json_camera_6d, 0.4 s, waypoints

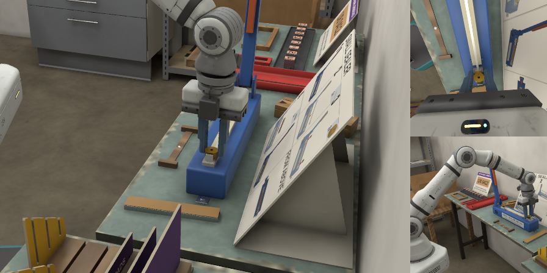R 14 20 1034, -4 88 48, 95 19 -26, 25. Base. Camera 592, 4 -88 -47
{"arm": {"position": [0.014, 0.020, 1.034], "rotation": [0.318, -0.441, 0.839, 0.947, 0.185, -0.262], "gripper": 0.025}, "base": [0.000, 0.000, 0.000]}

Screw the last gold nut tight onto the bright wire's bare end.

{"arm": {"position": [0.014, 0.020, 1.034], "rotation": [0.426, -0.419, 0.801, 0.904, 0.235, -0.358], "gripper": 0.040}, "base": [0.000, 0.000, 0.000]}
